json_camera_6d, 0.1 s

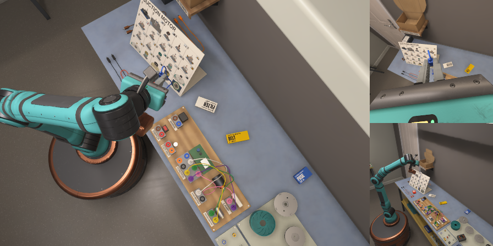R -72 -131 725, 34 -53 77, 90 42 -10, 11. Base. Camera 1268, -1 -23 -97
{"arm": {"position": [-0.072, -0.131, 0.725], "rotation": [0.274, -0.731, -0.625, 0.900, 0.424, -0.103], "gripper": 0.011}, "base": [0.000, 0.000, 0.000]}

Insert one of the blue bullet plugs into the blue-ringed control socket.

{"arm": {"position": [0.007, -0.102, 0.746], "rotation": [0.302, -0.686, -0.663, 0.858, 0.498, -0.125], "gripper": 0.000}, "base": [0.000, 0.000, 0.000]}
